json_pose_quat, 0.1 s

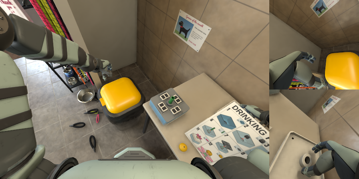R 357 -612 59, 1 0 -100, 100 -1 1, 57, tips 13 4 105, 20 74 105, 6 75 105, -8 34 55. L 547 150 203, 1 0 -100, -98 20 -1, 64, tips 13 -1 105, 20 -78 105, 5 -77 105, -8 -34 56. Base. Head 0 57. Camera 124 -3 700, 54 0 -84, 0 -100 0
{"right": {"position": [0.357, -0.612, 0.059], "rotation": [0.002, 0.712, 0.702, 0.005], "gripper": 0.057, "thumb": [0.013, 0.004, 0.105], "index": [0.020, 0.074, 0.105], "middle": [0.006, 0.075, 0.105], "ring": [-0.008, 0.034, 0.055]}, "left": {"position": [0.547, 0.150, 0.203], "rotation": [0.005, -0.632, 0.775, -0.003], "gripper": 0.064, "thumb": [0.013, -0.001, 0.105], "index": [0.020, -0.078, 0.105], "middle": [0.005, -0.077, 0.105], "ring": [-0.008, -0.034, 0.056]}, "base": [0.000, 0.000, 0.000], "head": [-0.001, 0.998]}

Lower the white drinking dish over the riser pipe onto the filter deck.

{"right": {"position": [0.356, -0.613, 0.041], "rotation": [0.005, 0.712, 0.702, 0.002], "gripper": 0.058, "ring": [-0.008, 0.033, 0.055]}, "left": {"gripper": 0.063, "thumb": [0.013, -0.002, 0.105], "middle": [0.006, -0.077, 0.105], "ring": [-0.008, -0.034, 0.055]}, "base": [0.000, 0.000, -0.001], "head": [-0.003, 0.997]}
